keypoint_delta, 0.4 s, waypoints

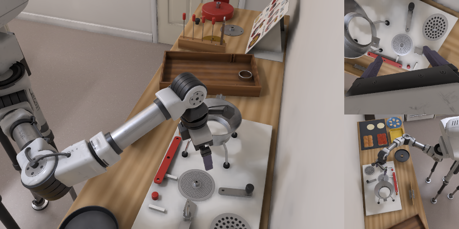R 84 642 539, 20 98 6, 25 1 -97, 110. Base. Camera 1671, 0 69 73, 100 0 0

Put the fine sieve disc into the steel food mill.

R494559498510501460491499537 B500500500
